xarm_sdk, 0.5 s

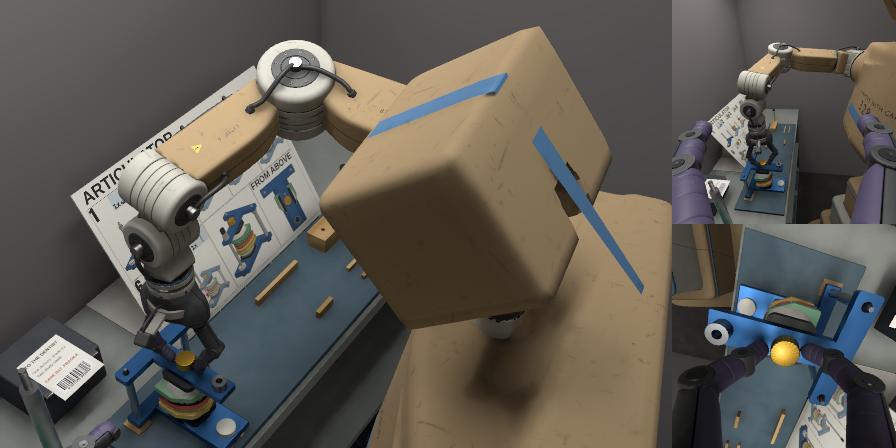R 423 -130 151, 0 1 -100, 100 -3 0, 28, tips 0 -22 145, 0 23 146. L 359 184 503, -11 -99 -7, -99 12 -2, 126, tips 0 75 146, 0 -74 147. Base. Camera -2 473 1065, 24 -69 -68, -94 -33 1
right.set_servo_cartesian([422.5, -130.0, 150.6, -179.9, -0.3, 88.3])
right.set_gripper_position(192)
right.move_thumb(0.0, -21.9, 145.4)
right.move_index(0.0, 23.2, 145.9)
left.set_servo_cartesian([358.8, 183.7, 503.0, -163.2, -85.9, -113.5])
left.set_gripper_position(850)
left.move_thumb(0.0, 74.6, 146.0)
left.move_index(0.0, -74.1, 146.5)
base.move(0.0, 0.0, 0.0)

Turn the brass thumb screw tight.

right.set_servo_cartesian([423.5, -130.7, 150.2, -180.3, -0.3, 123.3])
right.set_gripper_position(214)
right.move_thumb(0.0, -24.5, 145.5)
right.move_index(0.0, 24.2, 146.9)
left.set_servo_cartesian([358.7, 183.4, 502.9, -162.8, -85.9, -113.8])
